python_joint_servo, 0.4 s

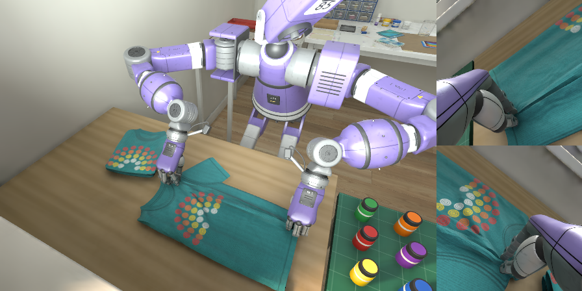R joints 126 56 -101 124 -133 70 -102, 523 -167 796, 0 0 -100, 100 0 0, 1, tips 15 35 125, 22 51 126, 1 50 126, -13 47 122. L joints -49 118 73 125 48 -64 75, 521 203 796, 0 0 -100, -100 0 0, 0, tips 15 -37 125, 21 -52 126, 3 -51 125, -13 -47 122. Torso joints 277. Base. Camera 913 176 1404, -66 -33 -67, -44 90 -1
right.servo_j([2.200, 0.979, -1.769, 2.168, -2.314, 1.217, -1.780])
right.gripper.move(0.001)
right.move_thumb(0.015, 0.035, 0.125)
right.move_index(0.022, 0.051, 0.126)
right.move_middle(0.001, 0.050, 0.126)
right.move_ring(-0.013, 0.047, 0.122)
left.servo_j([-0.858, 2.059, 1.271, 2.177, 0.840, -1.126, 1.314])
left.gripper.move(0.000)
left.move_thumb(0.015, -0.037, 0.125)
left.move_index(0.021, -0.052, 0.126)
left.move_middle(0.003, -0.051, 0.125)
left.move_ring(-0.013, -0.047, 0.122)
torso.move(0.277)
base.move(0.000, 0.000, 0.000)

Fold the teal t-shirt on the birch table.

right.servo_j([2.203, 0.979, -1.767, 2.163, -2.306, 1.216, -1.787])
right.gripper.move(0.000)
right.move_thumb(0.019, 0.073, 0.107)
right.move_index(0.019, 0.030, 0.116)
right.move_middle(0.005, 0.040, 0.120)
right.move_ring(-0.012, 0.048, 0.122)
left.servo_j([-0.852, 2.061, 1.269, 2.171, 0.849, -1.124, 1.308])
left.move_thumb(0.019, -0.073, 0.107)
left.move_index(0.019, -0.029, 0.115)
left.move_middle(0.005, -0.041, 0.120)
left.move_ring(-0.013, -0.048, 0.122)
